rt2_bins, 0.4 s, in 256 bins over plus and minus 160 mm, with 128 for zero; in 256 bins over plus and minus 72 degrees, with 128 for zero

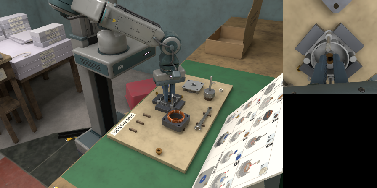R 483 -111 50, 1 0 -100, -57 -82 0, 11. Camera 890 -703 545, -57 61 -55, 75 65 -5

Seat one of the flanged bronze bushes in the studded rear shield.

0 129 128 144 128 128 124 230
